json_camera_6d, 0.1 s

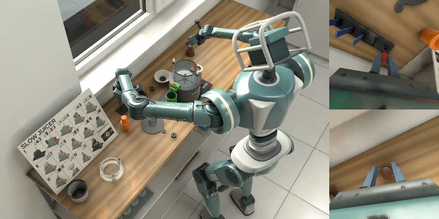R 156 -412 2123, -40 9 91, 78 -50 39, 40. L -228 -48 1849, -13 58 81, -37 73 -58, 18. Base. Camera 2271, 0 -63 -78
{"right": {"position": [0.156, -0.412, 2.123], "rotation": [-0.485, -0.864, -0.132, 0.777, -0.495, 0.389], "gripper": 0.040}, "left": {"position": [-0.228, -0.048, 1.849], "rotation": [0.920, 0.374, -0.115, -0.368, 0.727, -0.579], "gripper": 0.018}, "base": [0.000, 0.000, 0.000]}

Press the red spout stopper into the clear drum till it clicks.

{"right": {"position": [0.156, -0.410, 2.124], "rotation": [-0.486, -0.864, -0.133, 0.776, -0.496, 0.389], "gripper": 0.040}, "left": {"position": [-0.196, -0.085, 1.827], "rotation": [0.935, 0.344, -0.090, -0.329, 0.739, -0.588], "gripper": 0.000}, "base": [0.000, 0.000, 0.000]}
